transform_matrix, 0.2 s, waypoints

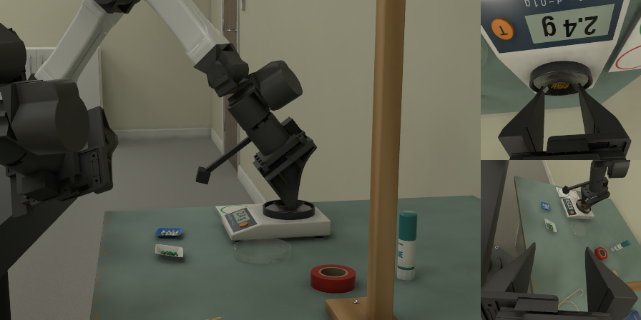R 267 -193 211, 35 80 -48, 92 -19 35, 75. L 533 149 55, 60 10 -80, -16 99 1, 51. Camera 473 -1052 367, -2 98 -20, 100 2 0
right matrix: -0.188 0.919 0.346 0.267 0.565 -0.187 0.804 -0.193 0.803 0.347 -0.484 0.211; gripper: 0.075
left matrix: -0.786 -0.164 0.596 0.533 -0.127 0.986 0.104 0.149 -0.605 0.006 -0.797 0.055; gripper: 0.051

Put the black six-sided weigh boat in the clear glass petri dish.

left matrix: -0.793 -0.157 0.589 0.529 -0.119 0.988 0.103 0.150 -0.598 0.011 -0.802 0.056; gripper: 0.048
